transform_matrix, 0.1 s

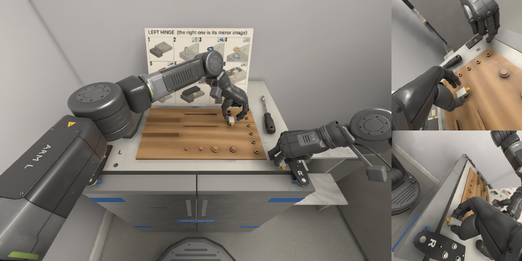R 379 -269 31, 15 1 -99, 7 100 2, 13, tips 13 31 124, 25 58 126, 6 61 125, -10 43 56, -22 42 51. L 560 -141 50, 0 0 -100, 0 100 0, 30, tips 15 -24 124, 23 -69 125, 6 -69 126, -10 -40 66, -21 -39 60. Base. Head 0 43. Camera 128 -3 469, 65 0 -76, 0 -100 0
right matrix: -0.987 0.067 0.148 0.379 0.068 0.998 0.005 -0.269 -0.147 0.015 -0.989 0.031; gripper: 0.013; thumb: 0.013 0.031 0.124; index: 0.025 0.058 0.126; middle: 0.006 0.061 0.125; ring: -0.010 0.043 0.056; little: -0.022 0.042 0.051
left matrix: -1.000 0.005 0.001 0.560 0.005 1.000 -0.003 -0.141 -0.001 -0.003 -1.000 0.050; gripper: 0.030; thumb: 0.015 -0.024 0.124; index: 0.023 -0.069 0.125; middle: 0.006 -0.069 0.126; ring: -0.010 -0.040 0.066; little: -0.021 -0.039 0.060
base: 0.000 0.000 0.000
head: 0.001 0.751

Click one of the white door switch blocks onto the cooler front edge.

right matrix: -0.987 0.072 0.147 0.379 0.075 0.997 0.009 -0.269 -0.146 0.020 -0.989 0.028; gripper: 0.001; thumb: 0.022 0.077 0.098; index: 0.018 0.032 0.112; middle: 0.005 0.038 0.113
left matrix: -1.000 0.004 0.001 0.561 0.004 1.000 -0.002 -0.141 -0.001 -0.002 -1.000 0.045; thumb: 0.015 -0.024 0.125; index: 0.024 -0.068 0.125
